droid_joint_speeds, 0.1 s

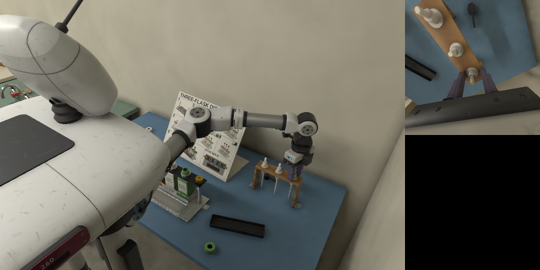R joints -7 103 94 72 77 90 44, 779 -300 147, 0 0 -100, 95 -31 0, 36. Torso joints 627. Base. Camera -49 -482 852, 67 49 -56, 59 -81 -1

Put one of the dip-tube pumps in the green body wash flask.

[0.00, 0.00, 0.00, 0.00, 0.00, 0.00, 0.00, 0.97, 0.000, 0.000, 0.000, 0.00]
